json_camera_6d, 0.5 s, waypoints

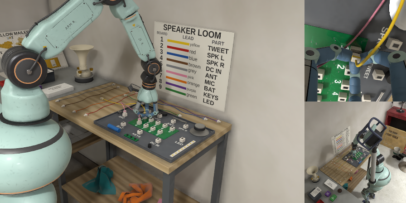R -31 68 1330, -10 87 48, 84 -18 51, 2, tips 0 -12 131, 4 9 132, -4 2 129. Base. Camera 603, 2 -92 -39
{"arm": {"position": [-0.031, 0.068, 1.330], "rotation": [-0.528, -0.458, 0.715, 0.843, -0.181, 0.507], "gripper": 0.002, "thumb": [0.000, -0.012, 0.131], "index": [0.004, 0.009, 0.132], "middle": [-0.004, 0.002, 0.129]}, "base": [0.000, 0.000, 0.000]}

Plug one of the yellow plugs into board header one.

{"arm": {"position": [-0.032, 0.073, 1.333], "rotation": [-0.612, -0.435, 0.660, 0.782, -0.210, 0.587], "gripper": 0.000, "thumb": [0.000, -0.004, 0.127], "index": [-0.004, -0.002, 0.125], "middle": [0.001, 0.000, 0.126]}, "base": [0.000, 0.000, 0.000]}
